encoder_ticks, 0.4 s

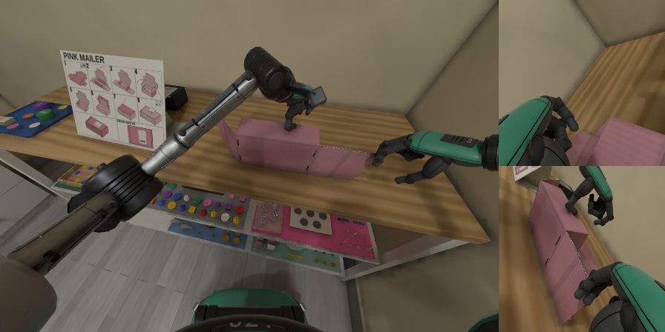R joints -4 40 39 130 81 -87 -24, 397 -336 133, 19 14 -97, 78 58 23, 42, tips 15 18 124, 23 76 126, 7 75 125, -9 40 66, -21 39 59. L joints 69 6 -52 89 43 -70 14, 555 -148 161, 16 -17 -97, -65 73 -23, 31, tips 19 -14 107, 16 -77 108, 7 -44 74, -10 -41 66, -21 -39 59. Torso joints 239. Base. Head 0 41. Camera 145 -2 438, 66 0 -75, 0 -100 0
2002,2501,2493,3526,2964,1061,1771,42,15,18,124,23,76,126,7,75,125,-9,40,66,-21,39,59,2829,2112,1456,3059,2532,1247,2211,31,19,-14,107,16,-77,108,7,-44,74,-10,-41,66,-21,-39,59,239,0,0,2048,2049,2517

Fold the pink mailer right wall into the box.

2003,2507,2486,3523,2960,1059,1774,42,15,18,124,23,75,125,7,76,125,-9,40,66,-21,39,59,2820,2115,1454,3064,2528,1256,2212,30,17,-15,106,16,-77,108,7,-44,74,-10,-41,66,-21,-39,59,240,-1,0,2048,2047,2517
